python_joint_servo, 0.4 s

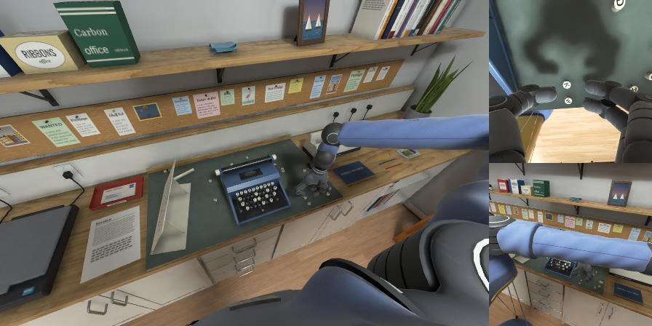R joints 90 80 -114 123 -70 -12 -131, 499 -514 59, 0 1 -100, -14 -99 -1, 41, tips 0 -32 159, 15 31 160, -15 31 160. Torso joints 780. Base. Head -20 45. Camera 131 -37 798, 66 -24 -71, -34 -94 0
arm.servo_j([1.578, 1.391, -1.989, 2.140, -1.216, -0.217, -2.290])
arm.gripper.move(0.041)
arm.move_thumb(0.000, -0.032, 0.159)
arm.move_index(0.015, 0.031, 0.160)
arm.move_middle(-0.015, 0.031, 0.160)
torso.move(0.780)
base.move(0.000, 0.000, 0.000)
head.move(-0.348, 0.785)

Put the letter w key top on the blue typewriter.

arm.servo_j([1.605, 1.408, -2.003, 2.188, -1.240, -0.226, -1.699])
arm.gripper.move(0.023)
arm.move_thumb(0.000, -0.025, 0.159)
arm.move_index(0.015, 0.021, 0.160)
arm.move_middle(-0.015, 0.020, 0.160)
torso.move(0.781)
head.move(-0.347, 0.784)
